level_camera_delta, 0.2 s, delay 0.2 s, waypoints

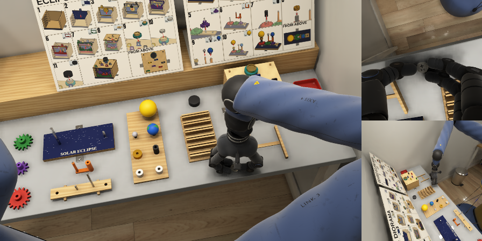R 95 1088 600, 0 100 0, -99 0 13, 17, tips 0 -21 159, 15 19 160, -15 17 161. Base. Camera 1096, -5 81 58, 100 6 0

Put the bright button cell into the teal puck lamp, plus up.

R500500500500501500483t500501499i500497499m500496499 B500500499
